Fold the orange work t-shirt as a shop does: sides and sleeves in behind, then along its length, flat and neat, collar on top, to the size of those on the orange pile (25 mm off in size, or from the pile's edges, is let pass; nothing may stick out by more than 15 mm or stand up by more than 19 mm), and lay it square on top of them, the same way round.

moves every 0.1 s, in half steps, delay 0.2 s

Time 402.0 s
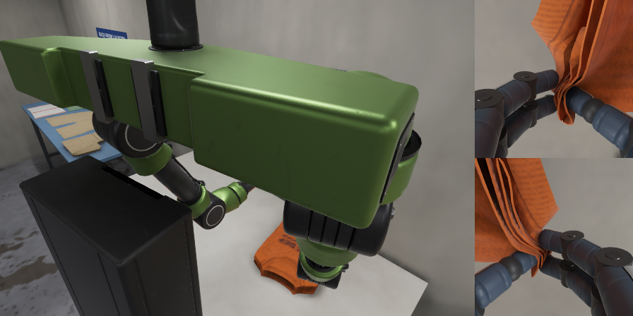C530 R613666483560523577514403518000t500481642i512496645m488494643e549641362 L566669517559523577486597481002t500516642i512496646m488498646e474643414

R472540459498502504500 L474540462
R473540460498502504500 L473540460497502502500
R472540459495502503500 L471538461495500503500
R472538459495500503500 L471536461495500503500
R472538459495500503500 L470538460495500503500
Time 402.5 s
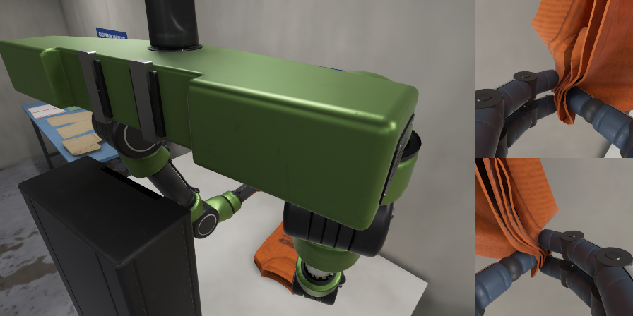C530 R607675475560526576516403520000t500481642i512496644m488494643e546645354 L561677509560526576484597480002t500516642i512496646m488498646e468646408

R470540460495500503500 L472538459496502505500
R470540460495500503500 L473538460496502505500
R472540459495500503500 L473538460496500505500
R472540459495502503500 L472538463495500503500
R472540459496502505500 L473538460495500503500
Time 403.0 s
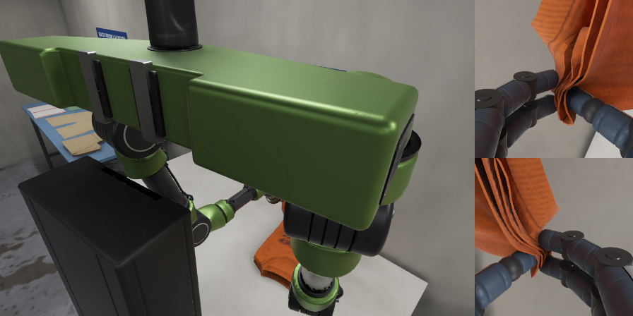C530 R601684467559530575519405524000t500481642i512496644m488494643e543648347 L555685501559530575481595476002t500516642i512496646m488498646e463649403

R473538460496500505500 L474538462495500503500
R473540460495500503500 L473538460495500503500
R473538460495500503500 L474538462496500505500
R472540459493500504500 L471538461496502505500
R472540459494500506500 L472538463494502506500
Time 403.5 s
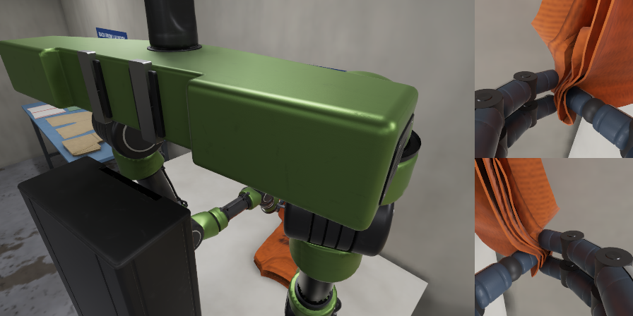C530 R596692460558535574521406527000t500481642i512496645m488494643e540650340 L550693494558534574479594473002t500516642i512496646m488498646e458651398

R472542459494500506500 L472540463493500504500
R471540461496500505500 L474540462493500504500
R471540461493500504500 L474540462493500504500
R474540462493500504500 L474540462494500506500
R473542460493502504500 L474538462494500506500t500481492
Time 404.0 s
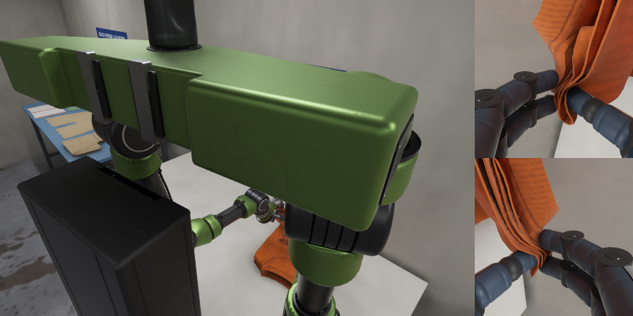C530 R590701452557539572525408531000t500481642i512496645m488494643e537652334 L544702487557539572476592469002t500516642i512496646m488498646e453652393

R474540462493502504500 L474540462494502506500
R475538464494500506500 L476536465493502504500
R477536467494500506500 L478534469493502504500
R480532472494500506500 L480530472493500504500
R481528474493500504500 L482526476494500506500
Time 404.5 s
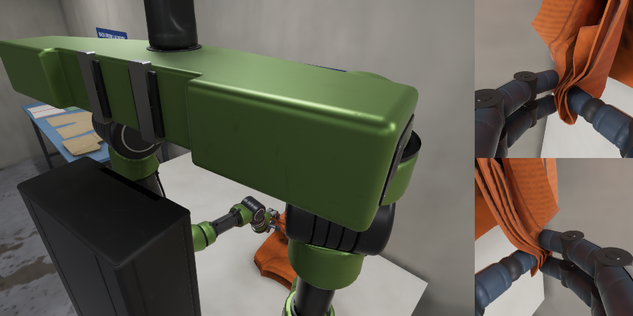C530 R585709444556545570528410535000t500481642i512496645m488494643e536652329 L539710480556545570472590465002t500516642i512496646m488498646e450652390

R485524476 L485522479
R487520480495500503500 L486520481496500505500
R488516484 L488516484
R490512487 L490512487497502502500
R492508491498500501500 L494508490
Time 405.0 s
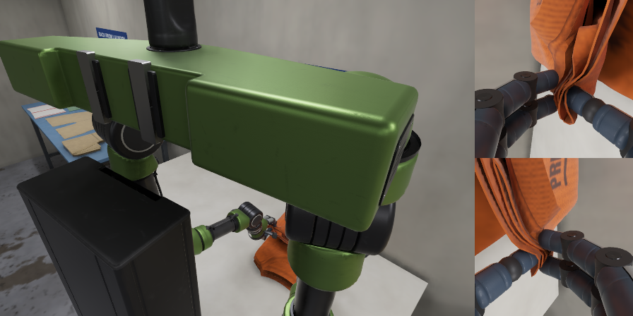C530 R582715440555549568530413538000t500481642i512497645m488494643e535653327 L536715475555549568469587462002t500516642i512496646m488498646e448653388

R496506493 L496504493
R497502495
hold
hold
hold
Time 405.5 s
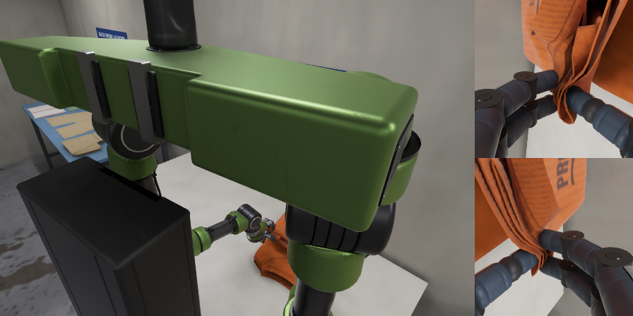C530 R581716439555550568531413539000t500481642i512497645m488494643e535653326 L535717474555550567468587461002t500516642i512496646m488498646e447653388

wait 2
R498502497 L498500497
R497506495498500501500 L497502495
R494512490 L493506493498500501500
R492516486497500502500 L490512487497500502500
R488520484498500504500 L488518484
R487520482496500505500 L486522481496500505500
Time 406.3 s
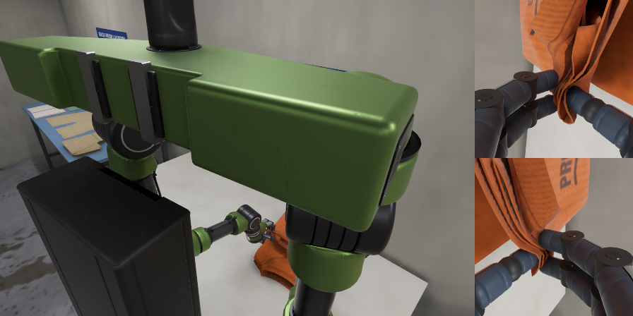C530 R580718438554551567532414540000t500481642i512497645m488494643e535653326 L535718473555551567468586461002t500516642i512496646m488498646e447653387

R485522479496500505500 L486522481496500505500
R485522479495500503500 L485522479496500505500
R485522479495500503500i500483490 L485522479495500503500
R485522479495500503500 L485522479495500503500
R483522477495500503500 L485520479495500503500
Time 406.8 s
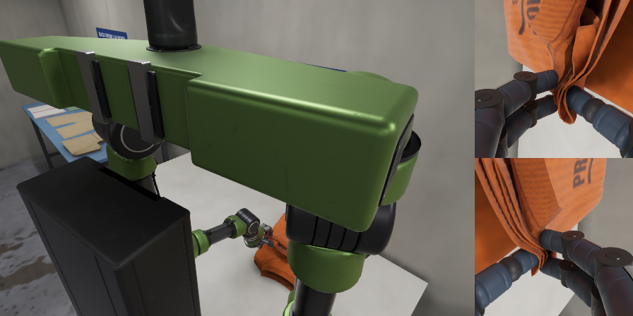C530 R577723434553554566534416542000t500481642i512497645m488494643e534653324 L532723469553554565466584458002t500516642i512496646m488498646e446653386

R483520477495500503500 L485520479495500503500
R483518477495500503500 L485518479496500505500
R485516479496500505500 L486516481496500505500
R488512484 L488512484
R491508489 L491508489497500502500
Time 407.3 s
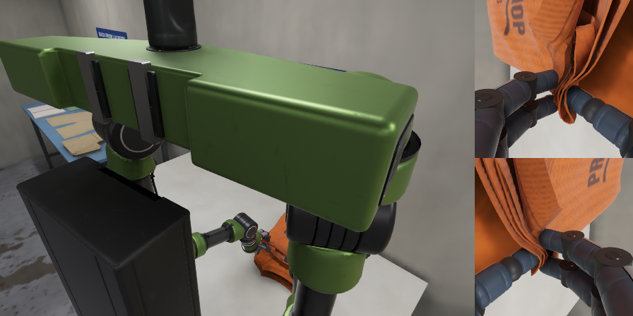C530 R574727430551557564536418545000t500481642i512497645m488494643e534653322 L529727466551557564464582456002t500516642i512496646m488498646e444653385

R494504494498500501500
hold
L498500497
hold
hold
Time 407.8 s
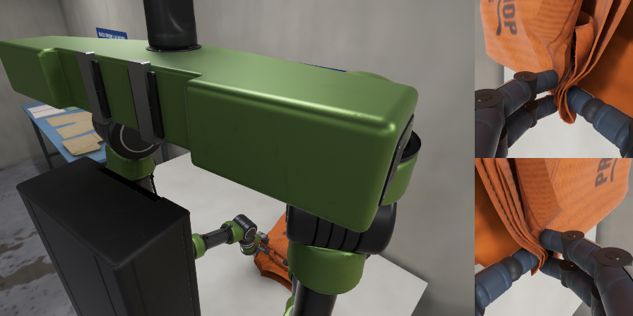C530 R573729429551559563537419546000t500481642i512497645m488494643e534653322 L528728464551559563463581454002t500516642i512496646m488498646e444653384

hold
R498498497
R496500493 L499500498
R495502492500502500500 L499502498
R494502490 L499502498500502500500
R494502490 L499502498
R494502490
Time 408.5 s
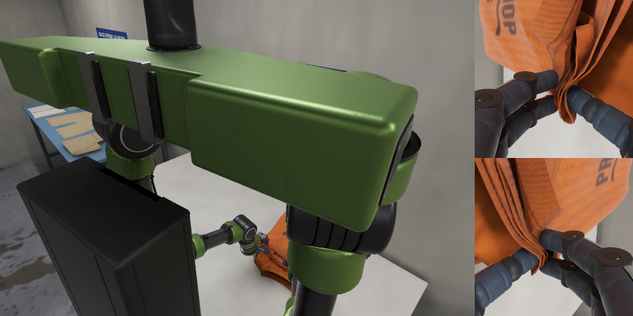C530 R572729428551559563537419545000t500481642i512497645m488494643e533653321 L528729464551559563463581454002t500516642i512496646m488498646e444653384

hold
L499500498
hold
hold
hold
hold
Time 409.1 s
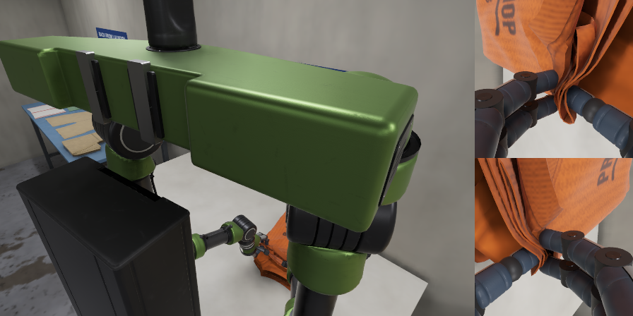C530 R572729427551559563537419545000t500481642i512497645m488494643e533653320 L528729464551559562463581455002t500516642i512496646m488498646e444653384

hold
R498498497
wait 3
Ri500483490m500487492
Rt500513496i500493494m500497496 L499496498t500487495i500511493m500509494
R501496497498500501500t500502501i500512500m500516502 L499494498t500499501i500493499m500492500
R501494497497500502500t500494503i500522501m500522502 L499492498497500502500t500508503i500482500m500480501
R498492497493500504500t500491503i500523501m500527502 L498494497494500506500t500510504i500481501m500479501
R498492497489500509500i500519502m500521502 L498494497489500509500t500510503i500483501m500482501
R496494493484500512500t500497501i500510501m500511501 L496494493484500512500t500504501i500493500m500492500
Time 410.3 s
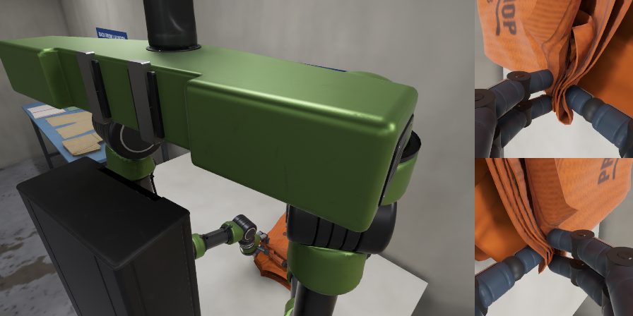C530 R572729427551560562538420546013t500480644i512511646m488509645e533653320 L528729464551560562462580454017t500520644i512485646m488486646e444653385

R493494493480500517500i500503500 L493494493480500517500m500498500
R488496489477500519500 L492496486477500519500t500499500i500501500m500501500
R483498485473500521500 L490500480473500521500i500501500
R482502478472500522500 L489502474472500522500m500501500
R478504476473500524500 L486504471470500524500
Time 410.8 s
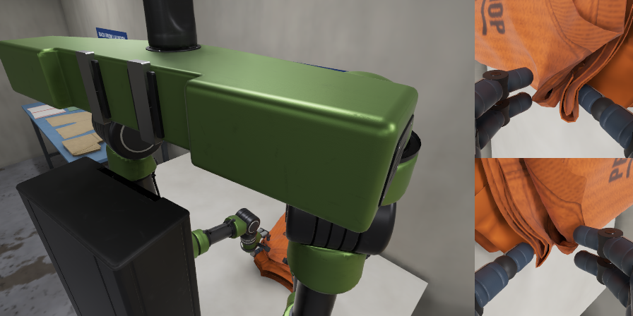C530 R570728425544572554546430556032t500475645i512524646m488524646e534653324 L527728462544572554454570445033t500526646i512475646m488475647e448653388

R476506473471500525500 L484504467471500525500
R472506470472500522500 L480506465473500524500
R470504467473500521500 L478504462473500521500
R469502465477500519500 L476504458477500519500
R469502462481500514500 L476500458481500514500
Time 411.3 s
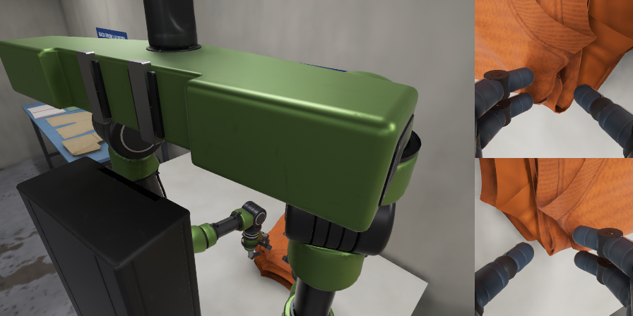C530 R565730420531587538555451567032t500475645i512524646m488524646e536652329 L523730456531587538444549433032t500525646i512476646m488476647e452652392

R469500462487500510500 L475500457486500511500
R469498462492500505500 L475496459
R471494461 L475494459
R473486465500500500500 L475486464500500500500
R476478465503500498500 L476480465503500498500
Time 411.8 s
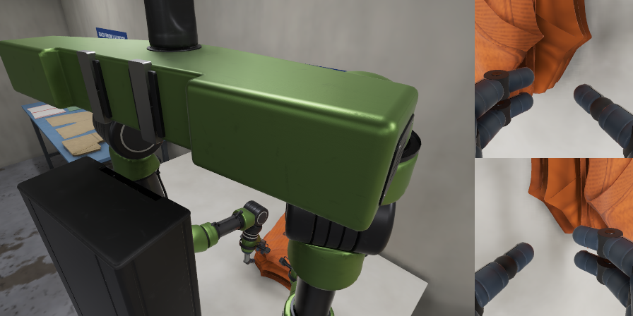C530 R559730412523593528559463572032t500475645i512524646m488524646e535653327 L518730448523593528441536428032t500525646i512476646m488476647e451652390

R478470469505500497500 L479470471507500496500
R480464472508500495500 L480464472507500493500
R483460477509500492500 L482458476509500492500
R486458481509500492500 L486458481509500492500
R490462485507500493500 L490462485507500493500
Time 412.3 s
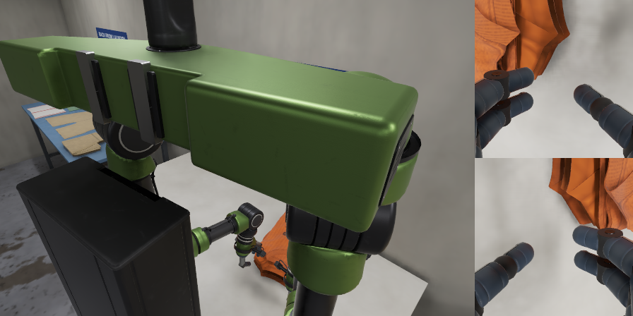C530 R554725406525592531558460571032t500475645i512524646m488524646e533653317 L514725442525592531442540429032t500525646i512476646m488476647e442653383

R492468491507500496500 L494470490507500496500
R496480493 L496480493
hold
hold
hold
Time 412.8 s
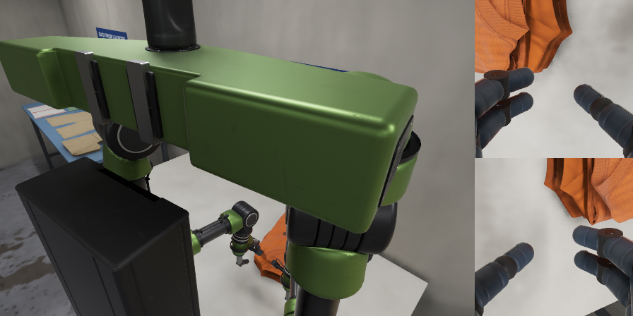C530 R553719404529589535557455569032t500475645i512524646m488524646e532653312 L512719439529589535443545431032t500525646i512476646m488476647e438653380

hold
Rt500492500i500509500m500509500 L497498499502502499500t500508499i500492500m500492500
R500500496502498499500t500483500i500517500m500517500 Lt500516499i500484500m500484500
R503500493502494496500t500478500i500523500m500522500 L493500500502506496500t500522500i500478500m500477500
R506500491506490494500m500517500 L488500500504510495500t500517500i500483500m500483500
R510498486507484493500 L485500502507514493500
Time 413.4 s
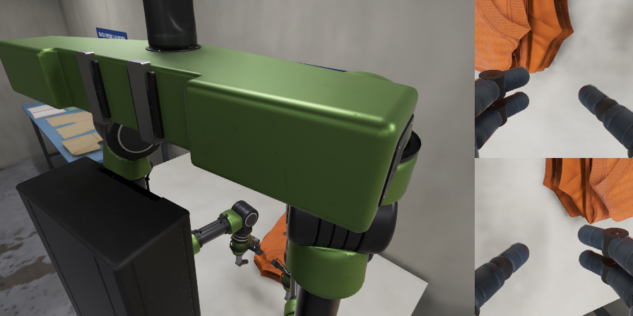C530 R553719404529589536556454569054t500464646i512534647m488535647e532652311 L512718439529589535443546432053t500536645i512466647m488466647e437653380

R511498484510480494500 L482498504509516492500
R514498482512476493500 L477498505510520489500
R518500479514472492500t500499500 L474498504511524488500
R521500477515468490500 L471498506513528487500
R524498474518466491500 L468500506514530484500
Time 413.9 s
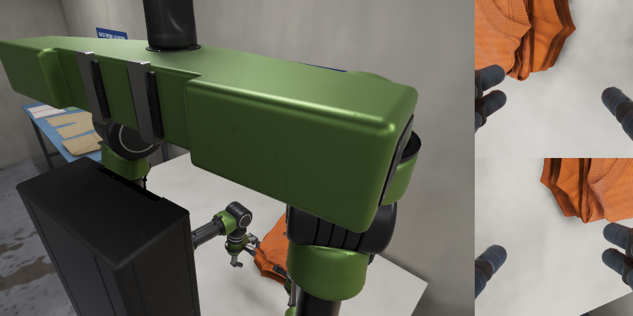C530 R555718402528585544545448572079t500452646i512548646m488548647e530652305 L509718440538585536439552441079t500549646i512453647m488453647e433652375

R524498474521464492500 L467498507514532484500
R525498472521464492500 L465500508513532483500
R525498472521464492500 L465498508513532483500
R525500472521466492500 L468498508512532481500
R524500474522466493500 L468500508512530481500
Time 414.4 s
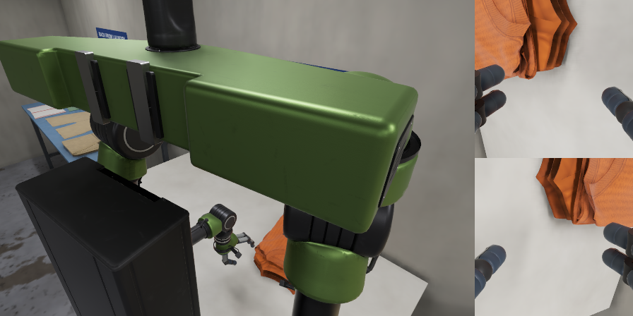C530 R560718397519577561524436573080t500451646i512548646m488548647e524649296 L503718442555577533434564460079t500549646i512452647m488453647e428650366

R525500475521466496500 L467500511509530480500
R526500474521464496500 L466500510509530480500
R526500474522464498500 L467500511507532481500
R526500474521464499500 L469500510507532481500
R525500475520464502500 L469500510506532480500
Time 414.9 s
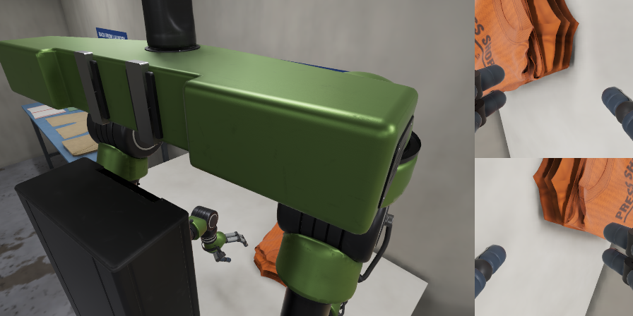C530 R565718392504567575504425566080t500451646i512548646m488548647e514647295 L497718444571566524437575479079t500549646i512452647m488453647e432649359

R526500477520464502500 L469500510503532479500
R527500476520464502500 L470500512503532479500
R527500476521464503500 L470500512502532480500
R528500478521464503500 L469500510502532480500
R527500479519466504500 L470500512502530480500
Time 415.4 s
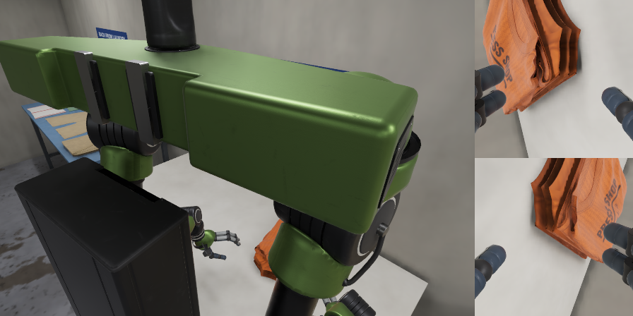C530 R570718388484555582490416554080t500451646i512548646m488548647e510649304 L491718446583555508446584494079t500549646i512452647m488453647e440650362

R524500478518468506500 L470500509500528481500
R522498479516470507500 L473500510499526484500
R519498481515474505500 L476500508500522486500
R515498486512478504500 L481498507500520488500
R511498488509484504500 L486498504498516489500
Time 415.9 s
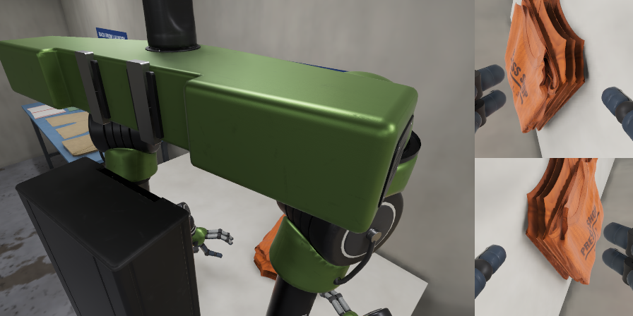C530 R574718384463543582483410539080t500451646i512548646m488548647e517651313 L486718448590543490457590504079t500549646i512452647m488453647e444652371

R509500492505488504500 L489498502
R506500494504492502500 L493500500500506496500
R502500496
L497498499
L497498499500502500500
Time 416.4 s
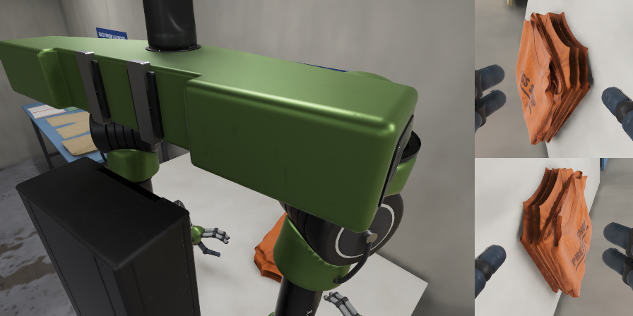C530 R577718382454537580481407532080t500451646i512548646m488548647e522652316 L483718449591538482463593507079t500549646i512452647m488453647e444652376

hold
hold
hold
R501498502t500508500i500491500m500491500 L503498501t500492500i500508500m500508500
R504494507498498501500t500512500i500488500m500488500 L507496503500502500500t500488500i500512500m500512500
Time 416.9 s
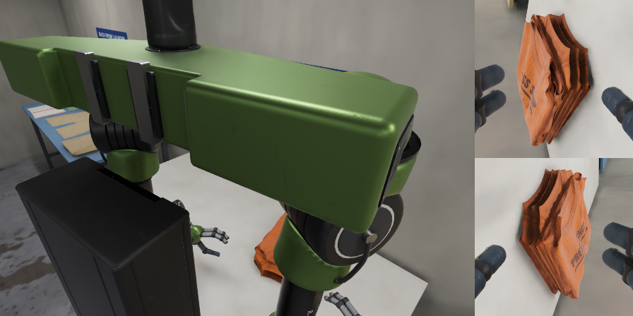C530 R577718382453537580481407532080t500451646i512548646m488548647e522652316 L483717449591537481463593508079t500549646i512452647m488453647e444653376

R507490515497496499500t500512500i500488500m500488500 L514490510501504502500t500488500i500512500m500512500
R510486524496492498500t500512500i500488500m500488500 L521486518500506504500t500488500i500512500m500512500
R516480537495490496500t500512500i500488500m500488500 L530480529501510506500t500488500i500512500m500512500
R522474547494488494500t500504499i500497500m500497500 L537474536503512508500t500496499i500503499m500503499
R527468559491486494500t500513497i500490498m500490498 L545468545504516510500t500487497i500510498m500510498
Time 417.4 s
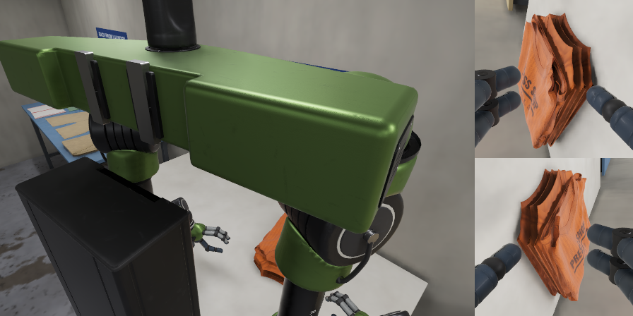C530 R578716385451539578479408533046t500468646i512531647m488531647e526652317 L486716451589539479462592509046t500532646i512469647m488469647e444653379

R532464567490482492500t500502500i500498500m500498500 L553464552503518512500t500498500i500502500m500502500
R536458577487478491500t500511497i500491498m500491498 L560458559504520514500t500489497i500509498m500509498
R539454584486476490500t500498501i500500501m500500501 L568454564505524516500t500502501i500500501m500500501
R540452591485474488500 L571452569508526516500
R539450593487472487500 L574450569509528518500
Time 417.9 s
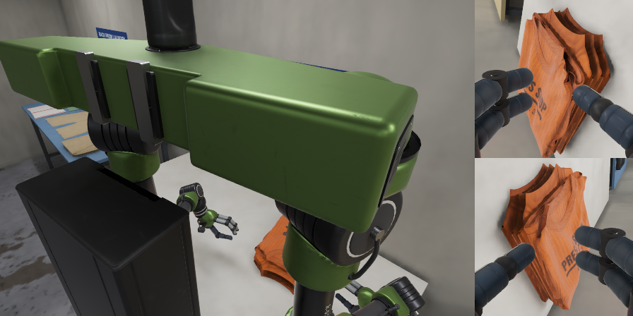C530 R585709399444548568470412537028t500478644i512523645m488523646e538653323 L497709462582547469456588517027t500522643i512477645m488477645e445652393

R539450593487470487500 L573450568509528518500t500502501
R536452591488470484500 L572452566511530517500
R533454588488470484500 L568454564511530517500
R530456585487470482500 L566456560513530518500
R528458582488470481500 L561458556513532518500
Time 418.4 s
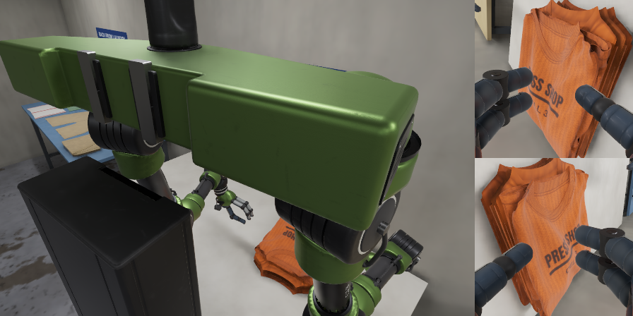C530 R593700417437559550454419537034t500474645i512525647m488525647e555648339 L512700476568559457450581532034t500527645i512475647m488475647e454648413

R523460578488468481500 L559460553513532518500
R521462574490468480500 L560462550515532517500
R519464573489466479500 L559464546517532515500
R516464570491466478500 L559464541520534516500
R513464570492466476500 L558464539520534516500
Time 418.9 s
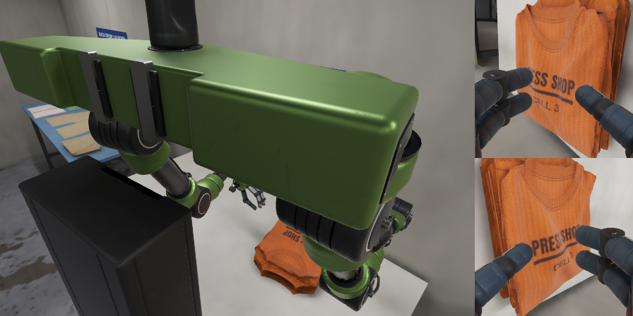C530 R598693433436571530436429531034t500474645i512525647m488525647e565639356 L524693487549571449450571550034t500527645i512475647m488475647e466639428

R511466566494466475500 L557466535521534515500
R510466565494466475500 L556466533521536515500
R509468563494464475500 L557468531523536514500
R509468563496464474500 L556468529522536512500
R508470561497464473500 L555470527524536511500
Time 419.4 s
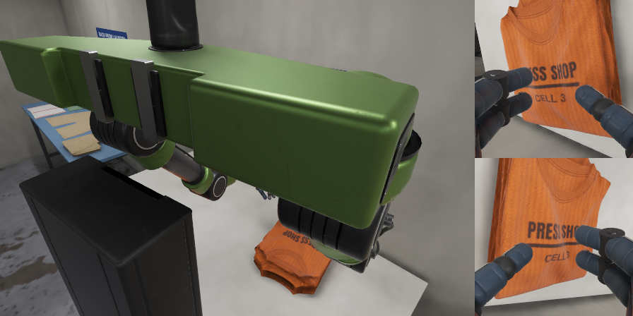C530 R601687447444582511420443516034t500474645i512525647m488525647e569629372 L535686494529582450459557571034t500527645i512475647m488475647e478629437

R507472560499464472500 L554472525525536510500
R506472558500462474500 L554472523526538507500
R504474556502462473500 L552474522526538507500
R505474553503462475500 L550474520525538506500
R505476553505462474500 L550476520524536504500
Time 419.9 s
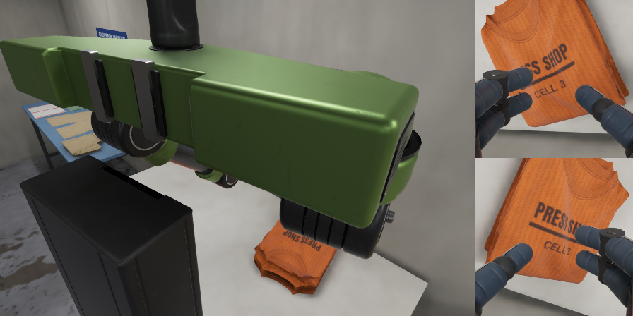C530 R603682459458591497409458494034t500474645i512525647m488525647e568618383 L546681501511591460476542588034t500527645i512475647m488475647e489620440

R507478552506464475500 L547476522525536503500
R506480551507464477500 L547478522524536501500
R506480551507464477500 L544480522524538501500
R505480549510462478500 L543482523525538499500
R506480548511462479500 L543482523524538497500
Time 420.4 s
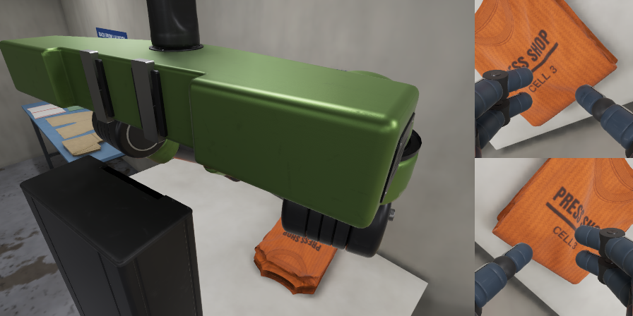C530 R605678470476597492408474469034t500474645i512525647m488525647e566611391 L556678506500597474500526597034t500527645i512475647m488475647e496614440

R507482545511462479500 L540484522523536495500
R506484543512464481500 L539482521523536495500
R507486541512464481500 L536484520521536496500
R506486536513468483500 L531486519520534494500
R506488532512470485500 L527488516517530494500
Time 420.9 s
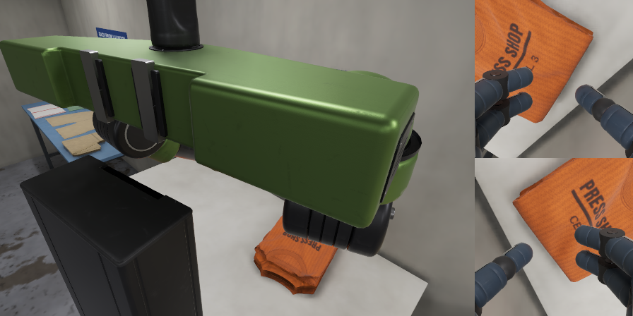C530 R607675481492599494417490445034t500474645i512525647m488525647e564607394 L565675511497599490526510596034t500527645i512475647m488475647e499612439

R504490526510474489500 L523492514515526493500
R504490521509478492500 L521492511511522495500
R502492515507482493500 L517492508508518495500
R502494511507484493500 L512494504507514496500
R501496506 L507496503505510497500
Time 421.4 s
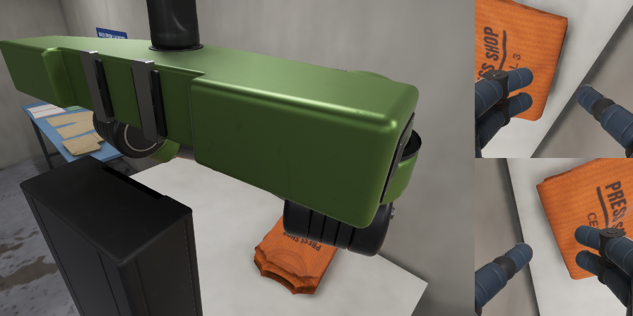C530 R609673487500600500428500430034t500474645i512525647m488525647e563607394 L570673515500600500543500590034t500527645i512475647m488475647e500611438

R499496503503492498500 L503496501503508498500
hold
L499496498502502499500
L498498497
hold
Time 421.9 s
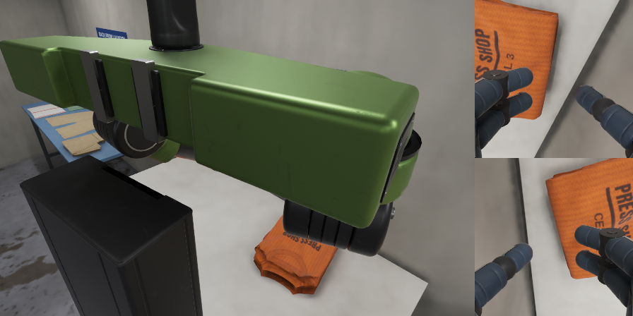C530 R609673489502600502432503426034t500474645i512525647m488525647e563608394 L571673516501600503548497588034t500527645i512475647m488475647e500612438

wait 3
R497496495 L496496493
hold
hold
R499496494
hold
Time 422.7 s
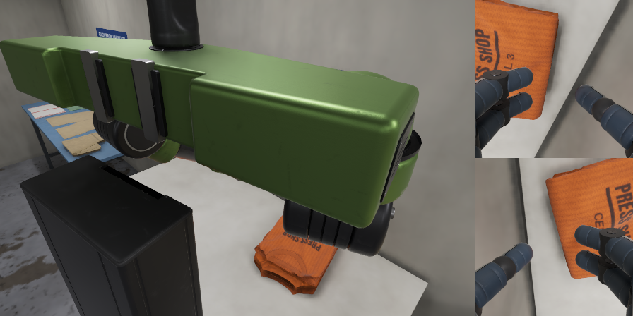C530 R609673489502600502432503426034t500474645i512525647m488525647e563608394 L571673516501600503548497588034t500527645i512475647m488475647e499613438

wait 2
R497500495 L496498498
R497508495e502502503 L496506498e503500505
R497520495e502514503 L496520498e503512505
R497534495e503530505 L498534497e503528505
R498546497e503538505 L498548497e504538507
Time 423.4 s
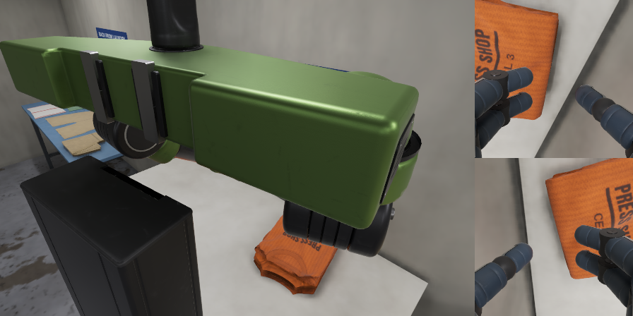C530 R609674488502600502432503426034t500474645i512525647m488525647e563610394 L571674516501600503548497588034t500527645i512475647m488475647e499614438

R498560497e504542507 L499558498e506544506
R498568497e504544507 L498568497e506546506
R498564497e504544507 L498564497e504546507
R498558497e503546505 L498558497e503548505
R498556497e503548505 L498556497e503548505
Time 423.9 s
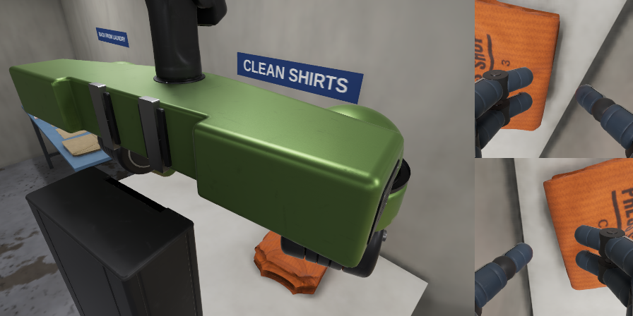C530 R609686488502600502432503426034t500474645i512525647m488525647e563620394 L571686516501600503548497588034t500527645i512475647m488475647e499624438

R500556496e503550505 L498556497e503550505
R500556496e503550505 L498558497e503550505
R500556496e503550505 L498556497e503550505
R498556497e503550505 L498556497e503550505
R498558497e503550505 L498558497e503550505
